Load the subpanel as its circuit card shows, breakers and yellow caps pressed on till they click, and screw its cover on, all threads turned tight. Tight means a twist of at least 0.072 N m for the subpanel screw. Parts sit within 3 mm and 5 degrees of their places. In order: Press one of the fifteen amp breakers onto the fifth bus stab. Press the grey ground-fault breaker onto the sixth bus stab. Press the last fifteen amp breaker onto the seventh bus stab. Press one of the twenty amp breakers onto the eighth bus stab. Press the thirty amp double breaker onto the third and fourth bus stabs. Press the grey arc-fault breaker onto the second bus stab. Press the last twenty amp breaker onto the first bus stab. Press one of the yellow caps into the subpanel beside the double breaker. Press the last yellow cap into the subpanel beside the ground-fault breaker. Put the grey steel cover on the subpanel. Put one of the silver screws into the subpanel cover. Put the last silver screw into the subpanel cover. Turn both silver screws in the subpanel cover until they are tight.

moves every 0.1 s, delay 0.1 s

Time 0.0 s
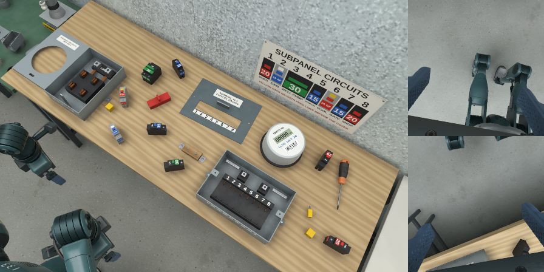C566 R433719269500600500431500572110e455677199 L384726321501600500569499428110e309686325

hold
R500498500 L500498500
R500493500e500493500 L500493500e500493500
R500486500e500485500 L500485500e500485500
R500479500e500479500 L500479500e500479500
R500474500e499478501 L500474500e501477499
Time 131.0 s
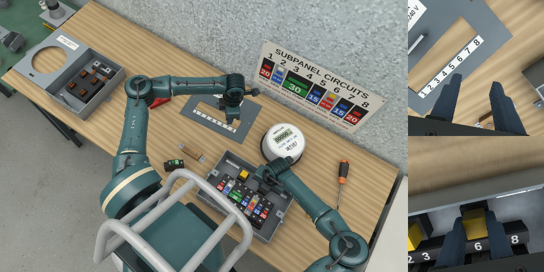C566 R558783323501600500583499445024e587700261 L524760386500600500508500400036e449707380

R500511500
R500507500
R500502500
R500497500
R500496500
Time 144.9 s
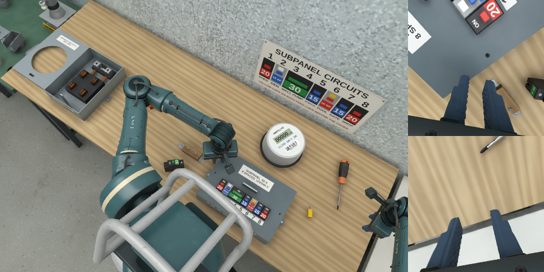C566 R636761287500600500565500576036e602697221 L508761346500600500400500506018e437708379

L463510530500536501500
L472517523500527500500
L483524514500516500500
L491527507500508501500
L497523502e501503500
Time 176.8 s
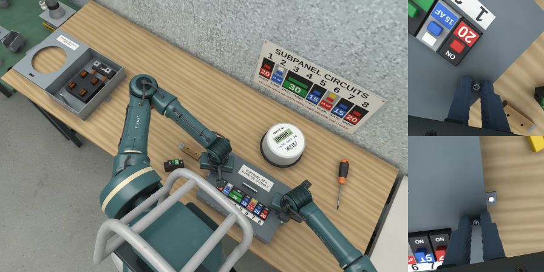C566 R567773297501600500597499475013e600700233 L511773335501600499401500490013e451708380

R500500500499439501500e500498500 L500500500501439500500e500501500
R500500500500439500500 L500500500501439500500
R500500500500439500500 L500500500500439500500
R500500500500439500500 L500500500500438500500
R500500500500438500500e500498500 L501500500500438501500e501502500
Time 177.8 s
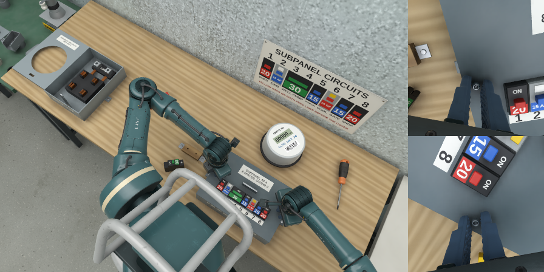C566 R567773297501600500460501592013e600700233 L511772335500600499570499429013e451711379

R500500500500438500500 L500500500500439500500
R500500500500438500500 L500500500500439501500e500503500
R500500500499439500500 L500500500500439500500
R500500500499453500486 L500500500500452500486
R500500500500475500500 L500500500500475500500
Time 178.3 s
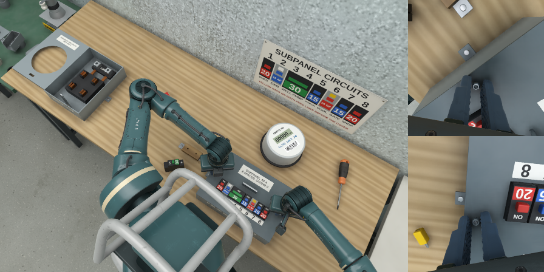C566 R567773297501600499400501505013e600701233 L511772335500600499595500530013e450713379

hold
hold
R500500500500514500500e499496502 L500500500500514500500
R500500500500538500500 L500500500500537500500e502495500
R500500500500555500500 L500500500500555500500
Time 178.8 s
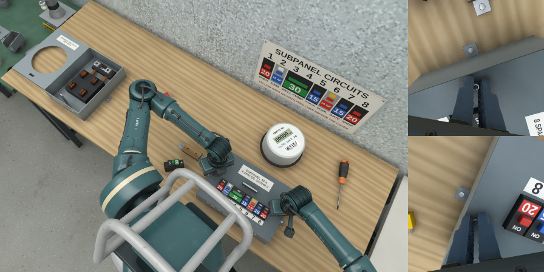C566 R567773297501600499400501507007e600700233 L511772335500600499596500529007e451712379

R500500500500561500500 L500500500500561500500
R500500500500561500500 L500500500499561500500
R500500500500561500500 L500500500499562500500e501496500
R500500500500561499500 L500500500499561499500
R500500500500562499500e500498500 L500500500500562499500
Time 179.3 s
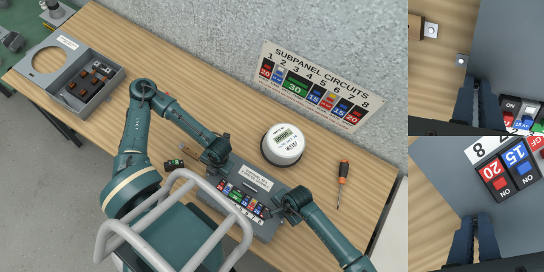C566 R568773297500600499461501592007e600700233 L511773335500600499568499427007e451710379

R499500500500561499500 L500500500500561500500
R499500501500562500500 L500500500500562500500e502495500
R499500501501562500500 L500500500499562500500
R500500501501561500500 L500500500499561500500
R500500501500561500500e500498500 L500500500499561500500e502496500
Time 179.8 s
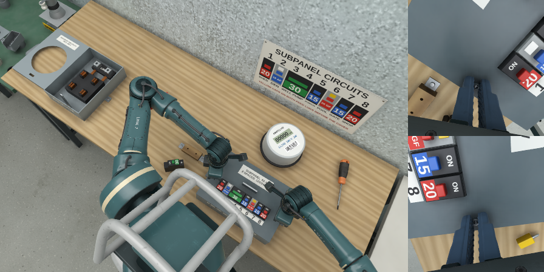C566 R568773297500600499566500575007e600700233 L511773335500600499464499407007e451709379

R500500501500561500500 L500500500500561500500
R500500501500561499500 L500500500499561499500
R500500501500561499500 L500500500499561499500
R500500501500562499500 L500500500500562500500e502496500
R500500501501562499500 L500500500500562500500
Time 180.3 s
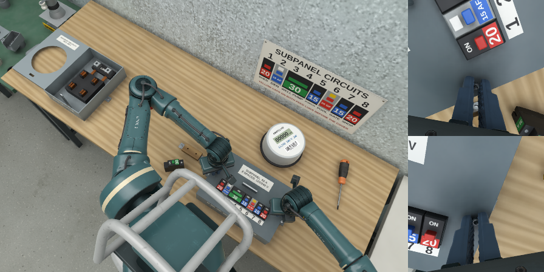C566 R567773297500600499596500474007e600700233 L511773335500600499400500491007e451707380

R500500501501562499500 L500500500499562500500
R501500501500561499500e500497500 L500500500499561500500e501496501
R501500501500562500500 L500500500499562500500
R501500501500563500500 L500500500500562500500
R501500501500562499500 L500500500500562500500
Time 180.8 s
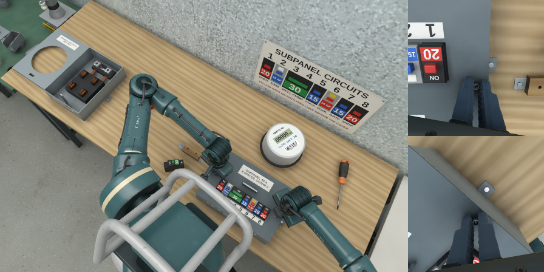C566 R567773297500600499518499402007e600700233 L511773335500600499449501586007e452706380

R501500501500562499500 L500500500499562500500e500496500
R501500500500548500500 L500500500499548500500
R501500500500524500500 L500500500499524500500
hold
hold
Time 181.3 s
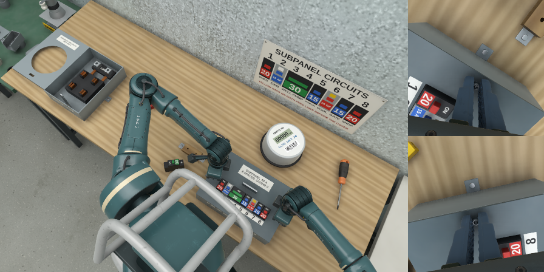C566 R567773297500600499444500417007e600701233 L511773335500600499524501597007e452705380

L500500500500500500500
hold
hold
R501500500500500500510 L500500500500500500510
R501500500500500500506 L500500500500500500506
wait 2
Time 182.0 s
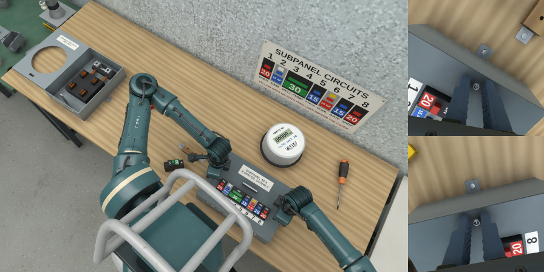C566 R568773297500600499444500417013e600701232 L511773335500600499524501597013e452705380

R499500500500487500500 L500500500500486500500
R499500500500463500500e499497503 L500500500500463500500
R500500500500445500500 L500500500501445500500
R500500500500439500500 L500500500501439501500
R500500500500438500500 L500500500500438501500e500502501
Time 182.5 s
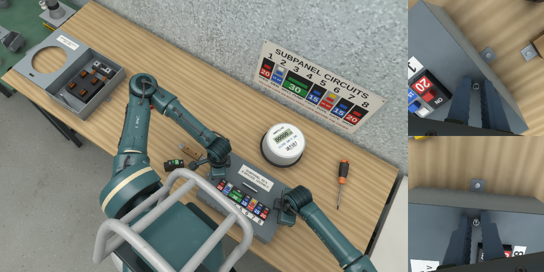C566 R567773297500600499497499400013e600700233 L511773335500600499468501595013e452706380

R500500500500439500500e499498502 L500500500500439500500
R500500500500439500500 L500500500501439500500
R500500500500439501500 L500500500501439500500
R500500500500439501500 L500500500500439500500e499501500
R500500500500438500500 L500500500500438500500
